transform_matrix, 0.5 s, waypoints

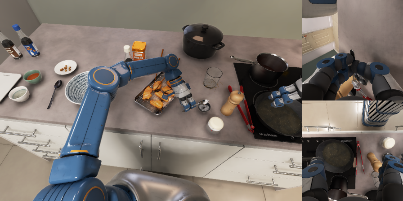R 429 -405 243, 0 0 -100, 0 100 0, 115, tips 0 -72 116, 15 70 117, -15 70 117. L 482 -81 50, -51 -54 -67, 64 28 -71, 0, tips 0 9 107, 15 -8 112, -15 -8 112. Camera 53 13 657, 58 11 -81, 18 -98 0
right matrix: -1.000 0.000 -0.001 0.429 0.000 1.000 0.000 -0.405 0.001 0.000 -1.000 0.243; gripper: 0.115; thumb: 0.000 -0.072 0.116; index: 0.015 0.070 0.117; middle: -0.015 0.070 0.117
left matrix: -0.577 0.640 -0.507 0.482 0.791 0.284 -0.542 -0.081 -0.203 -0.714 -0.670 0.050; gripper: 0.000; thumb: 0.000 0.009 0.107; index: 0.015 -0.008 0.112; middle: -0.015 -0.008 0.112

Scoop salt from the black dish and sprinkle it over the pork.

right matrix: -1.000 0.000 0.000 0.429 0.000 1.000 0.000 -0.405 0.000 0.000 -1.000 0.243
left matrix: -0.576 0.643 -0.505 0.485 0.792 0.288 -0.538 -0.050 -0.200 -0.710 -0.675 0.074; thumb: 0.000 0.005 0.103; index: 0.015 -0.001 0.106; middle: -0.015 0.000 0.106
